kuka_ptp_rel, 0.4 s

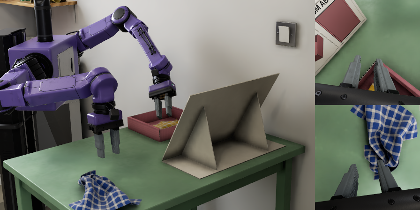R joints 117 93 71 95 -55 -117 -92, 430 -562 116, 5 -6 -100, -72 -70 0, 40. L joints 121 1 45 82 5 -27 98, 543 -145 105, 14 -68 -72, -92 17 -34, 29. Torso joints 664. Base. Camera 800 -1966 685, -15 95 -28, 99 14 -3

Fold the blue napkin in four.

R: PTP_REL {A1 -0.70, A2 -4.93, A3 -1.09, A4 -2.07, A5 0.32, A6 2.82, A7 -1.57}
R: GRIP(40.8)
L: PTP_REL {A1 -0.17, A2 -0.61, A3 0.21, A4 -0.63, A5 0.15, A6 -0.49, A7 0.08}
SET_base({forward 0.0, left 0.0, turn_left -2.83})
